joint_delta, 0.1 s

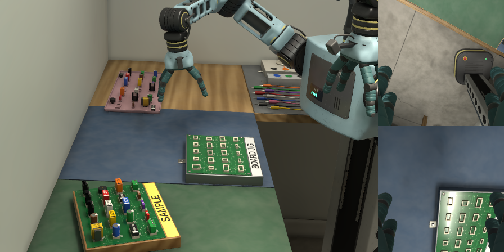R joints 134 34 -130 84 -47 89 55, 490 -207 158, -13 4 -99, -93 35 14, 112, tips 19 -66 131, 19 66 131, -19 66 131, -19 -66 131. L joints 169 47 -146 72 -51 115 -81, 403 403 355, 0 0 -100, 0 -100 0, 112, tips 19 66 131, 19 -66 131, -19 -66 131, -19 66 131. Torso joints 631. Base. Camera 1200 1217 755, -42 -81 -40, -90 44 5

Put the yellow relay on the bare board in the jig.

R505499474491379603517500t500500500i500500500m500500500r500500500 L500501500502499499501500 B500500500
